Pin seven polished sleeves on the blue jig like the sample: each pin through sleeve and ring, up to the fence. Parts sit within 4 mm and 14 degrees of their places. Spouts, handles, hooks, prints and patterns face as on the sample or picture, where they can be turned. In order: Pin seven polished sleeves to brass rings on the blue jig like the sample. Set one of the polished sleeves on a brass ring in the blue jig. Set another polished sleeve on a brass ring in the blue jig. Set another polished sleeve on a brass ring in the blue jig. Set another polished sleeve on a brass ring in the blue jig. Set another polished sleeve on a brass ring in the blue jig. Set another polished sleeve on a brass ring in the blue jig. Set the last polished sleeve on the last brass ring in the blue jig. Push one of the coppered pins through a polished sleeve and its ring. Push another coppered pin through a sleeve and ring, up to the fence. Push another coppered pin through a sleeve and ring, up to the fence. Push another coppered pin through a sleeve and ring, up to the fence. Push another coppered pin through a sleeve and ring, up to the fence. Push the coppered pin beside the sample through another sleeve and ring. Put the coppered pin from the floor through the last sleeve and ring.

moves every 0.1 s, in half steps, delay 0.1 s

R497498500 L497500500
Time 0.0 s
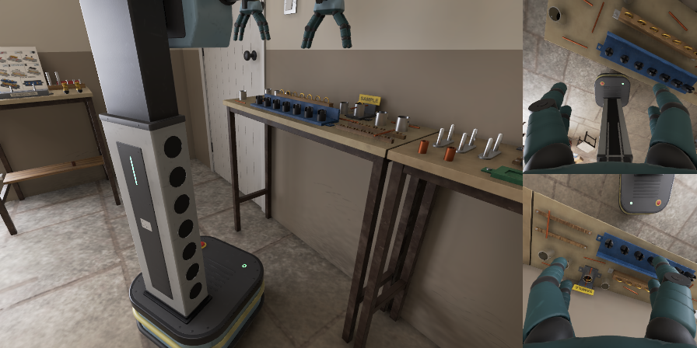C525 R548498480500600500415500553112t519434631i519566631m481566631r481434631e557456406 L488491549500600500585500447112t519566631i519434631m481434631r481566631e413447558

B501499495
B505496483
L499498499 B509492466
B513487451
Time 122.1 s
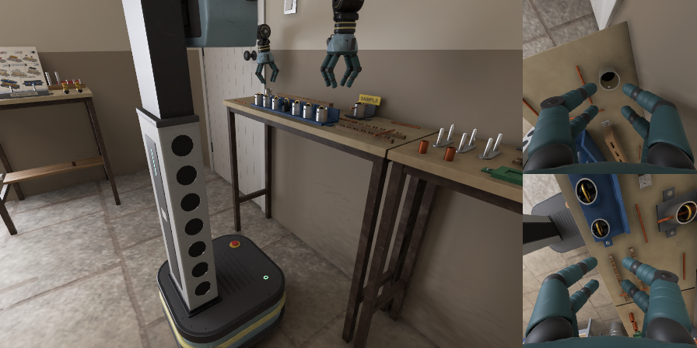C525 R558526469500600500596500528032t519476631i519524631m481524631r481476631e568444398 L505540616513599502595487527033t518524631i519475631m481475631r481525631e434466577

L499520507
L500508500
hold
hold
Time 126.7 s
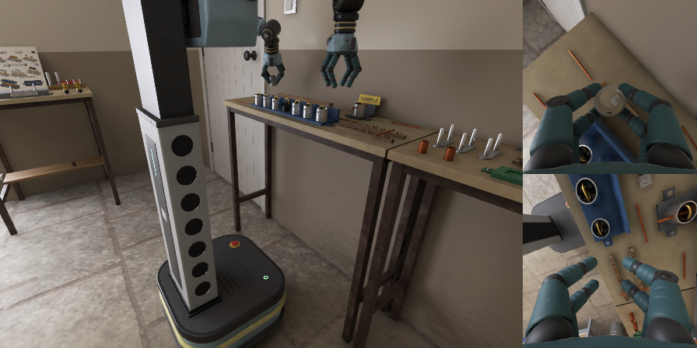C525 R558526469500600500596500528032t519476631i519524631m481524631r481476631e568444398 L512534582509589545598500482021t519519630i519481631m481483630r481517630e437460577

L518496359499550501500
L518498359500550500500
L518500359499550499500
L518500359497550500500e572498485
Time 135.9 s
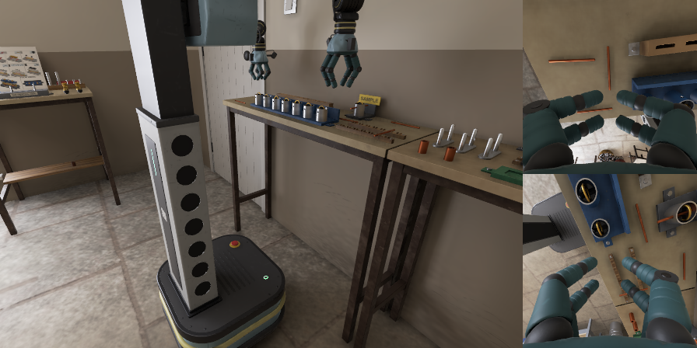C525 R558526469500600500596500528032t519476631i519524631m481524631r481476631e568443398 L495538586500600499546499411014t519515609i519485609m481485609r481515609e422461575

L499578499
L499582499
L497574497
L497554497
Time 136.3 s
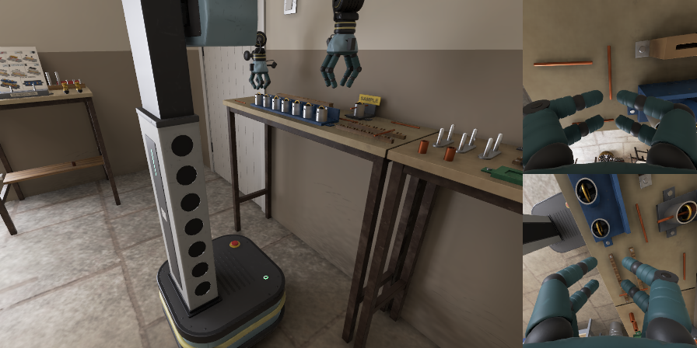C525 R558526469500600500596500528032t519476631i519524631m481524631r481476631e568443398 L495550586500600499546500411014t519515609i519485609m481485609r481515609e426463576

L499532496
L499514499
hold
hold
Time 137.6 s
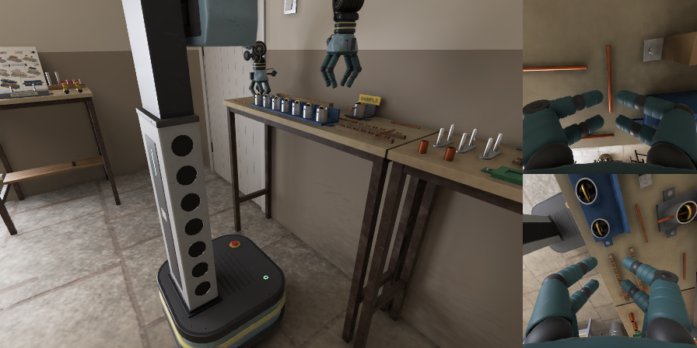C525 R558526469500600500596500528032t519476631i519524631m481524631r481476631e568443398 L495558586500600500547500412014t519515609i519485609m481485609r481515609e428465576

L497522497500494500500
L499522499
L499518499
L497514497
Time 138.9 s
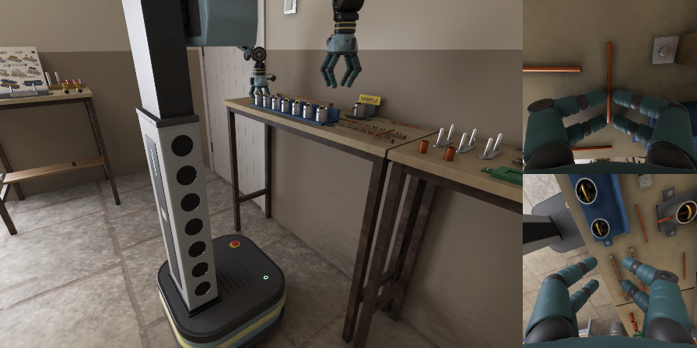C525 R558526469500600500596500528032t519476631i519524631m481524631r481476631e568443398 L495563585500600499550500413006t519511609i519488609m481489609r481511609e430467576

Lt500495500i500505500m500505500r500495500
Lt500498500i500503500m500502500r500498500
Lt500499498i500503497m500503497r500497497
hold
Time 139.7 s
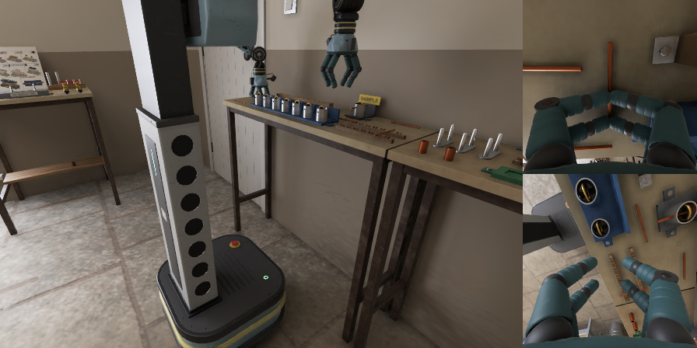C525 R558526469500600500596500528032t519476631i519524631m481524631r481476631e568443398 L495563585500600499550500413000t519506608i519493608m481493608r481506608e430467576

Lt500497498i500504497m500504497r500496497
Lm500505497
L499496499t500496498i500505497m500506496r500495497
L499494499t500496497i500506496r500494496
L499490499i500506495m500507495
L499486499t500495496i500507494m500507494r500493494
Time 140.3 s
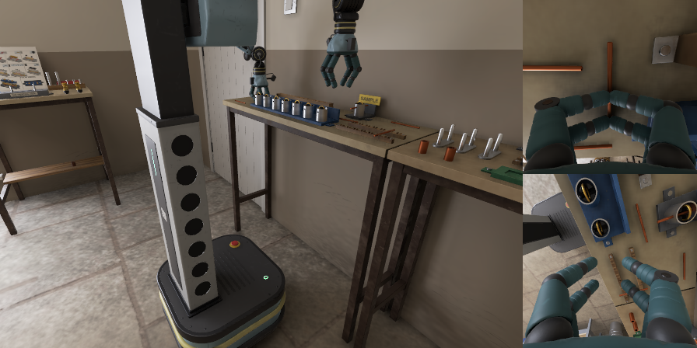C525 R558526469500600500596500528032t519476631i519524631m481524631r481476631e568443398 L495563585500600499550500413000t519506608i519493608m481494608r481506608e430467576

L497474497m500508493
L496454493
L480440477t500494495i500509493m500509492r500492493
L458434454
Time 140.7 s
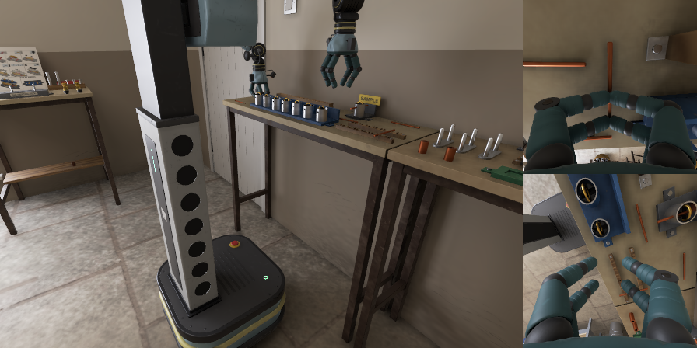C525 R558526469500600500596500528032t519476631i519524631m481524631r481476631e568443398 L494557585500600500550500413000t519506608i519493608m481494608r481506608e428466576

L427446423500498500500i500510492m500510491r500490492
L403464393500496500500
L395482379500494500500t500493494i500511491m500511490r500489491
L402492378
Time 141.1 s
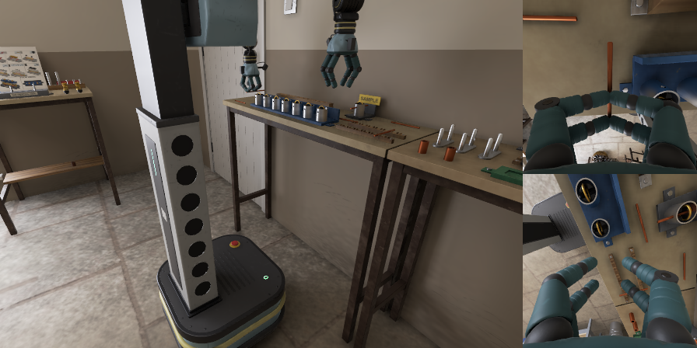C525 R558526469500600500596500528032t519476631i519524631m481524631r481476631e568443398 L485550575501600500551500414000t519506608i519493608m481494608r481506608e414464573

L422498386499494501500
L444500401
L468500419499494501500
L491500436499494501500
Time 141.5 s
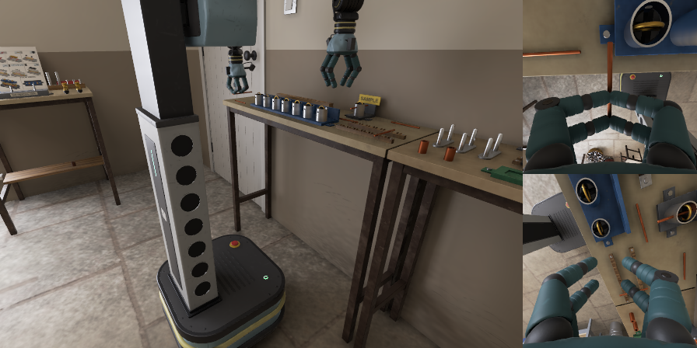C525 R558526469500600500596500528032t519476631i519524631m481524631r481476631e568443398 L470549554501600501554500416000t519506608i519493608m481494608r481506608e401465568

L510504453499494501500
L526514469499496501500
L530522482
L524524490500498500500
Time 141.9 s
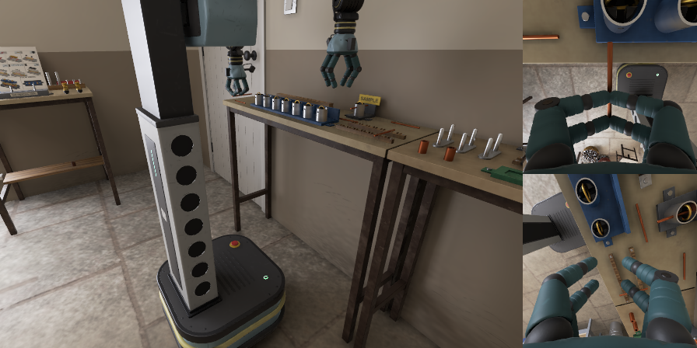C525 R558526469500600500596500528032t519476631i519524631m481524631r481476631e568443398 L472550547500600500556500417000t519506608i519493608m481494608r481506608e404465569

L514520494
hold
L501504499
hold
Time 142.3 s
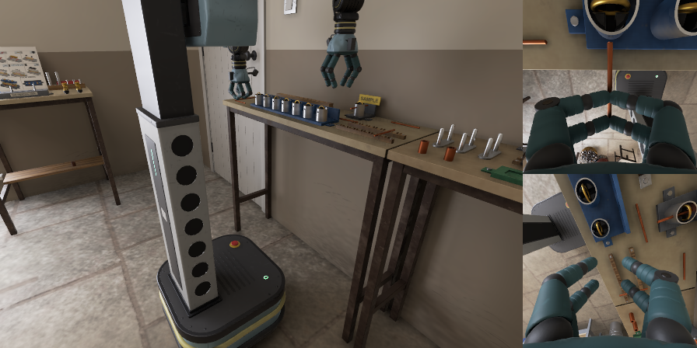C525 R558526469500600500596500528032t519476631i519524631m481524631r481476631e568443398 L474553546500600500557500418000t519506608i519493608m481494608r481506608e410466572

hold
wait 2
L501498499
L504498499
L507498501
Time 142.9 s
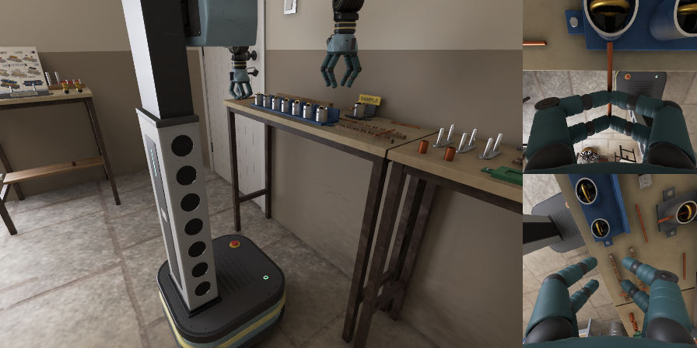C525 R558526469500600500596500528032t519476631i519524631m481524631r481476631e568443398 L475553546500600500557500418000t519506608i519493608m481494608r481506608e410466572

L508500503
L510500504
L510500504
L511498506
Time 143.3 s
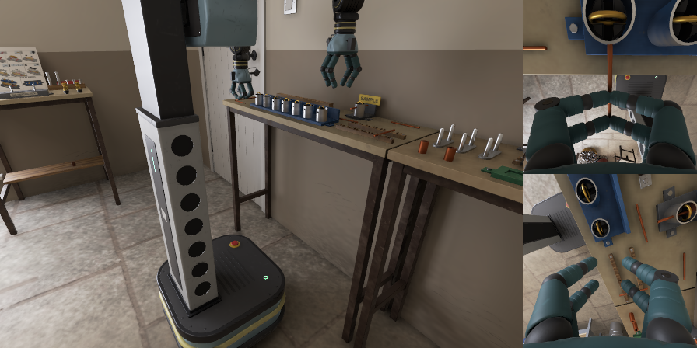C525 R558526469500600500596500528032t519476631i519524631m481524631r481476631e568443398 L476553547500600500557500418000t519506608i519493608m481494608r481506608e412466572

L511498506
L511498506
L511498506
L511498506
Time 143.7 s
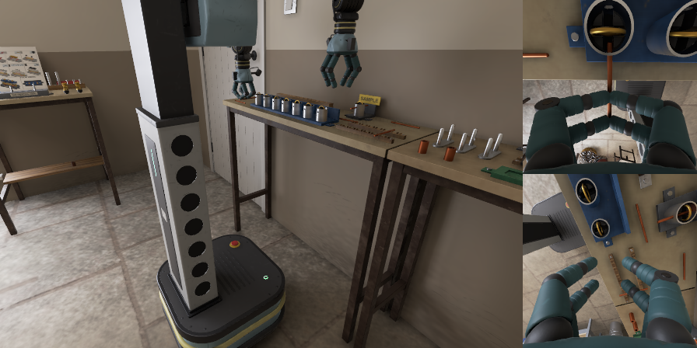C525 R558526469500600500596500528032t519476631i519524631m481524631r481476631e568443398 L478553549500600500557500418000t519506608i519493608m481494608r481506608e413466573

L511498506
L510500507
L510500507
L511500506500500500500
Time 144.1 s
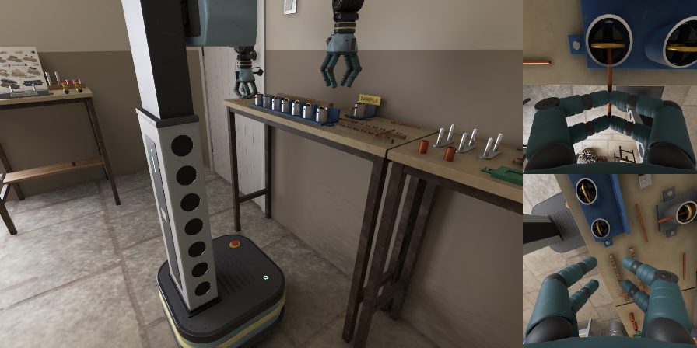C525 R558526469500600500596500528032t519476631i519524631m481524631r481476631e568443398 L480553550500600500557500418000t519506608i519493608m481494608r481506608e415466573

L510498504
L510498504
L511498506
L511498506
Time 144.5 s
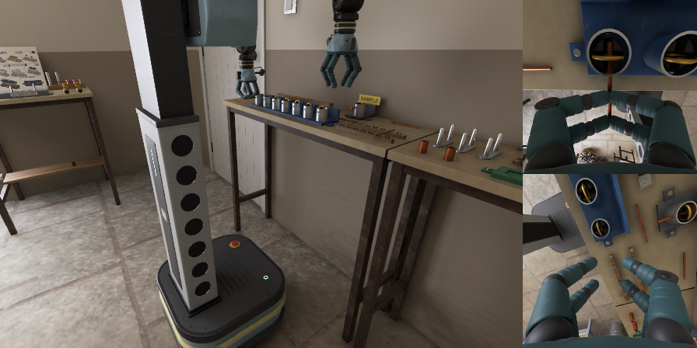C525 R558526469500600500596500528032t519476631i519524631m481524631r481476631e568443398 L482553551500600500557500418000t519506608i519493608m481494608r481506608e416466574

L511498506
L511498506
L511498506
L508500506
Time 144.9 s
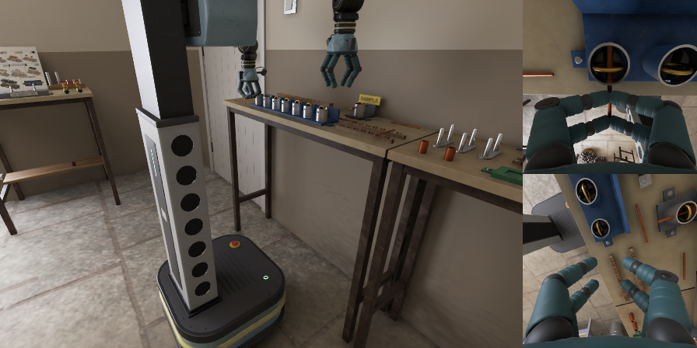C525 R558526469500600500596500528032t519476631i519524631m481524631r481476631e568443398 L484553552500600500557500418000t519506608i519493608m481494608r481506608e418466574

hold
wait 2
Lt500495496i500509493m500509492r500492494
Lt500498499i500503498m500503498r500497498
Lt500501500i500499500m500499500r500501500
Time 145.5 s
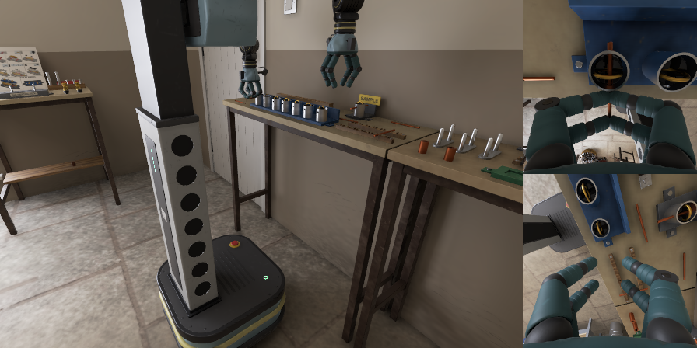C525 R558526469500600500596500528032t519476631i519524631m481524631r481476631e568443398 L485553553500600500557500418000t519506608i519493608m481494608r481506608e419466575

Lt500503500i500496500m500496500r500503500
Lt500506500i500494500m500494500r500506500
Lt500507501i500494501m500494501r500507501
hold
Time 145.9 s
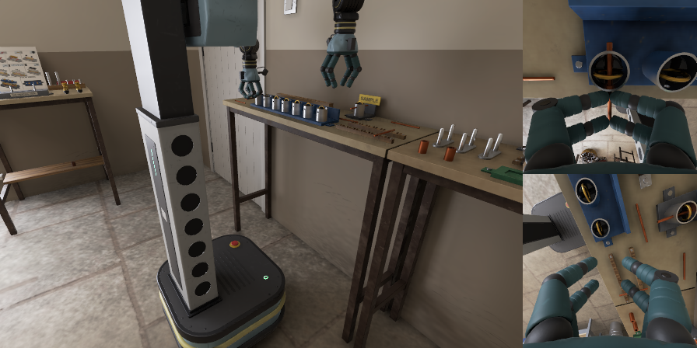C525 R558526469500600500596500528032t519476631i519524631m481524631r481476631e568443398 L485553553500600500557500418002t519509608i519491608m481491608r481508608e419466575

Lm500497501
hold
L497498497i500499500m500499500r500501500
L493498493
L482498487
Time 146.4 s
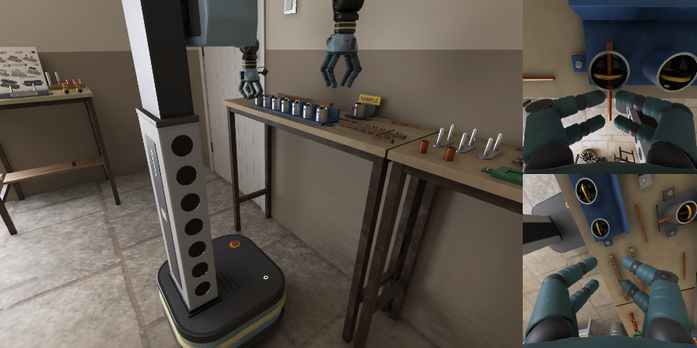C525 R558526469500600500596500528032t519476631i519524631m481524631r481476631e568443398 L485553553500600500557500418011t519514609i519487609m481486609r481513609e419466575

L469500477
L458500469
L451498464
L454498467
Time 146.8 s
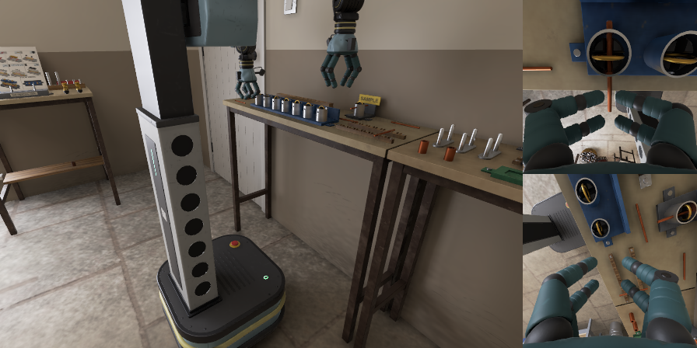C525 R558526469500600500596500528032t519476631i519524631m481524631r481476631e568443398 L482553551500600500557500418011t519514609i519486609m481486609r481514609e415467574

L458500471
L466504486
L473508501
L479510510
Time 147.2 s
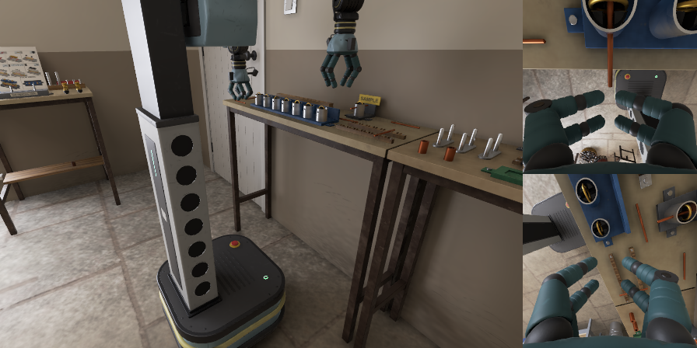C525 R558526469500600500596500528032t519476631i519524631m481524631r481476631e568443398 L474553546500600500557500418011t519514609i519486609m481486609r481514609e409467571

L483510514
L490506513
L497502508
L504500507
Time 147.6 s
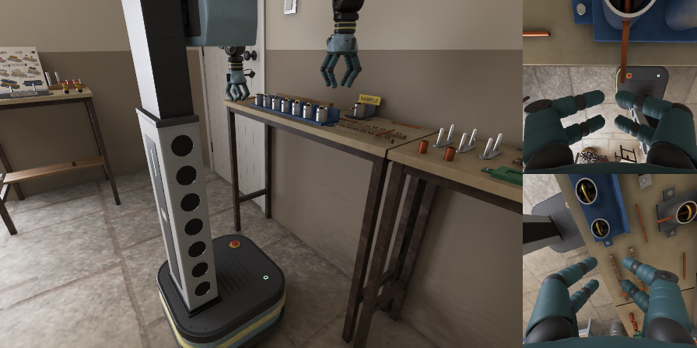C525 R558526469500600500596500528032t519476631i519524631m481524631r481476631e568443398 L471555548500600500557500418011t519514609i519486609m481486609r481514609e406466570

L510500507
L514500509
L517498511
L520498511
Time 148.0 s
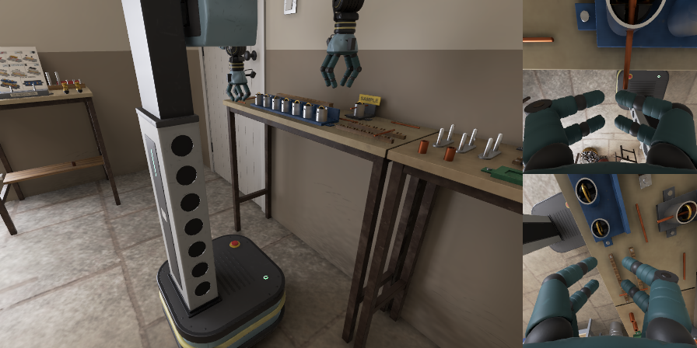C525 R558526469500600500596500528032t519476631i519524631m481524631r481476631e568443398 L472555549500600500557500418011t519514609i519486609m481486609r481514609e407466571

L520498511
L517500511
L514500509
L510498507
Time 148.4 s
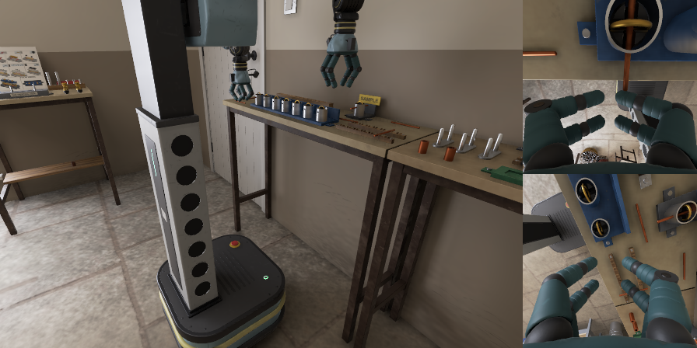C525 R558526469500600500596500528032t519476631i519524631m481524631r481476631e568443398 L475555551500600500557500418011t519514609i519486609m481486609r481514609e410467572

L506498503
hold
hold
hold
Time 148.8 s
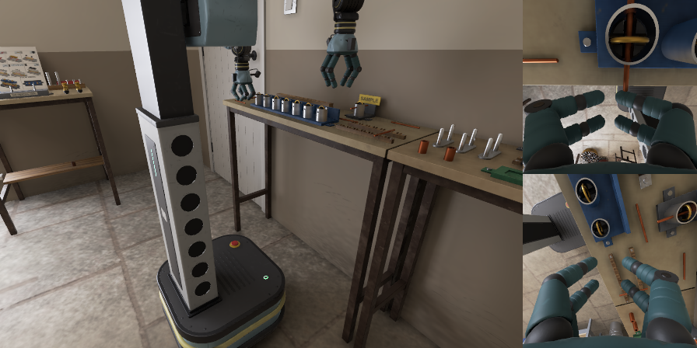C525 R558526469500600500596500528032t519476631i519524631m481524631r481476631e568443398 L477555553500600500557500418011t519514609i519486609m481486609r481514609e411467572

L499492499
L500480500500498500500t500501500i500499500m500499500r500501500
L504460510500490500500
L508446523500480500500t500501500
L519452548500460500500
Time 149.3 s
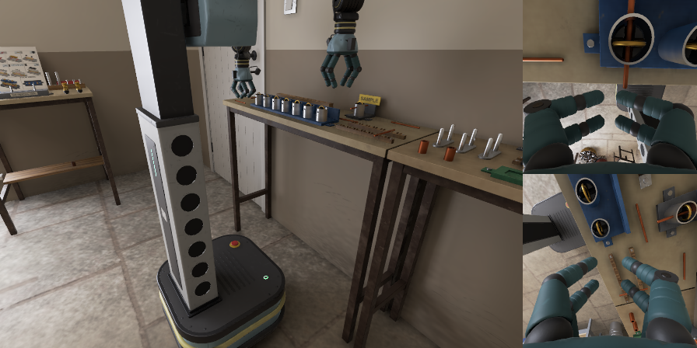C525 R558526469500600500596500528032t519476631i519524631m481524631r481476631e568443398 L477551553500600500559500419013t519514609i519486609m481486609r481515609e410466572

L529466570500440500500
Re500500500 L537482589500424500500e525488512
L543490601500414500500
L544496608501410499500
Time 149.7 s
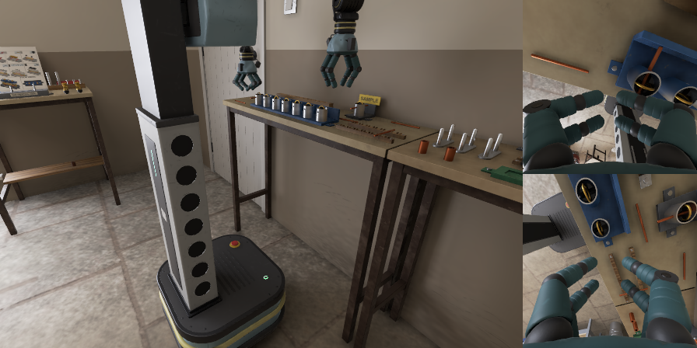C525 R558526469500600500596500528032t519476631i519524631m481524631r481476631e568443398 L482546565500600499583500444013t519515609i519485609m481485609r481515609e410465572

L544496608501408499500
L543498606501408499500
L543500606503408500500
L542512605503410500500e571500515
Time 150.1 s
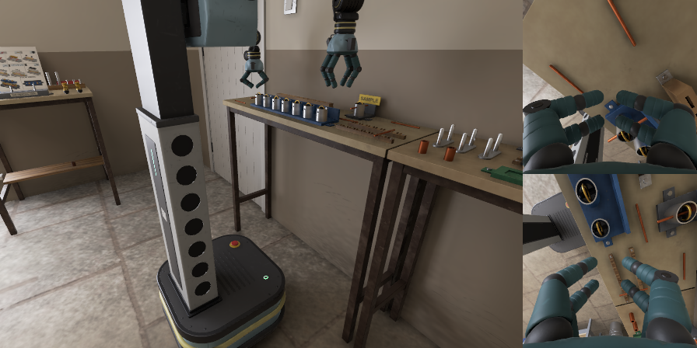C525 R558526469500600500596500528032t519476631i519524631m481524631r481476631e568443398 L490546584500600499600500494013t519515609i519485609m481485609r481515609e418464574

L542526599503414500500
L535544584501428499500
L526556564501446499500
L515552538503466500500
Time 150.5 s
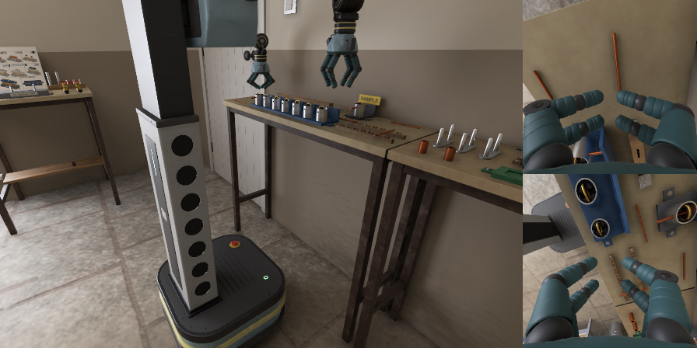C525 R558526469500600500596500528032t519476631i519524631m481524631r481476631e567443398 L496549598500600499593501536013t519515609i519485609m481485609r481515609e429464576

L507538518
L501520504503494500500
hold
hold
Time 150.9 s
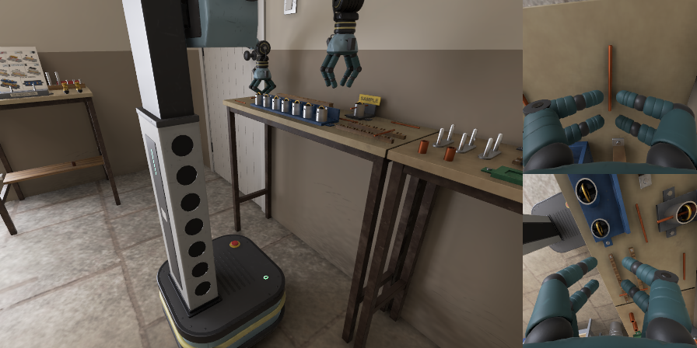C525 R558526469500600500596500528032t519476631i519524631m481524631r481476631e567443398 L498557603500600499587501550013t519515609i519485609m481485609r481515609e435467576

hold
L499506499
L499514499500498500500
L499520499
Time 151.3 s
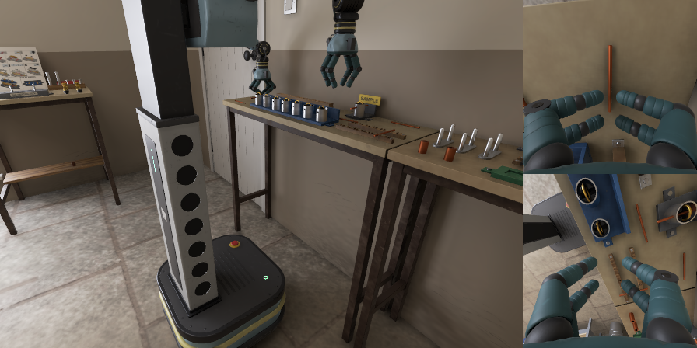C525 R558526469500600500596500528032t519476631i519524631m481524631r481476631e567443398 L498557603500600500587500550013t519515609i519485609m481485609r481515609e435468576

L500522497
L500522497
L499518499501500499500
L499514499
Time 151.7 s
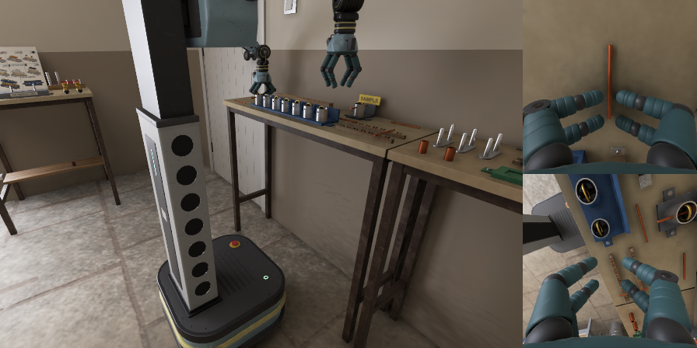C525 R558526469500600500596500528032t519476631i519524631m481524631r481476631e567443398 L498561603500600500586500550013t519515609i519485609m481485609r481515609e437469576

L499508499
hold
hold
Lt500495500i500505500m500505500r500495500
hold
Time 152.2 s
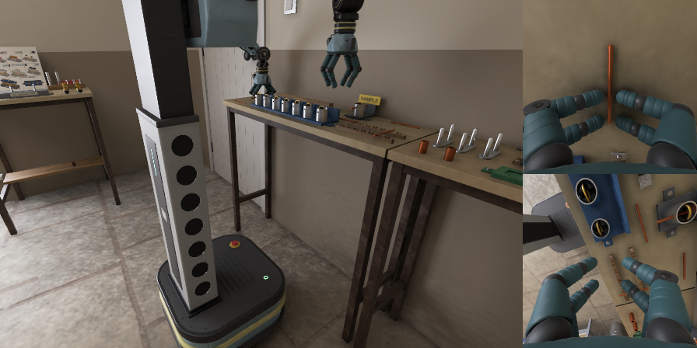C525 R558526469500600500596500528032t519476631i519524631m481524631r481476631e567443398 L498563604500600500586500550013t519515609i519485609m481485609r481515609e437470576

Lt500495500m500505500r500495500
Lt500495500i500505500m500505500r500495500
Lt500495500i500505500m500505500r500495500
Lt500495500i500505500m500505500r500495500
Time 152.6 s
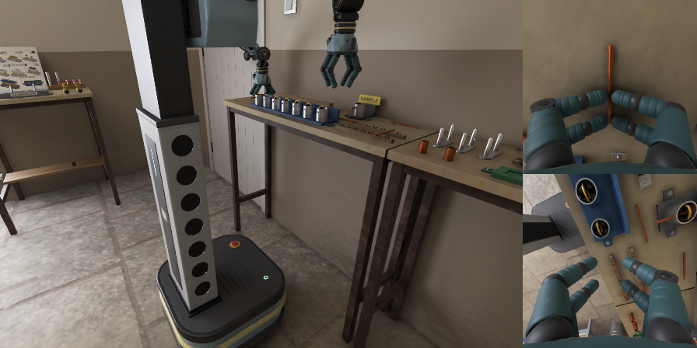C525 R558526469500600500596500528032t519476631i519524631m481524631r481476631e567443398 L498563604500600500586500550002t519509609i519490609m481491609r481509609e437470576

Lt500499499i500502499m500502499r500498499
Lt500499498i500503497m500503497r500497497
hold
Lt500497499i500504498m500504498r500496498
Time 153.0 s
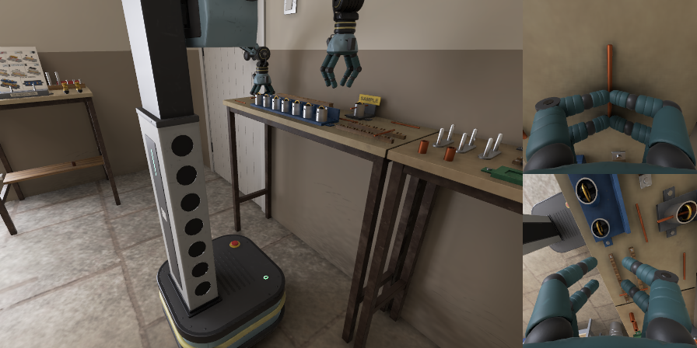C525 R558526469500600500596500528032t519476631i519524631m481524631r481476631e568443398 L498563603500600500586500550000t519506608i519493609m481494609r481506609e437470576

Lt500497499i500504498r500496498
Li500505497m500505497r500495497
Lt500496497i500506496m500506496
Lr500494496
Lt500495497i500507495m500507495r500493495
L499498499
L499496499i500508494m500508494r500492494
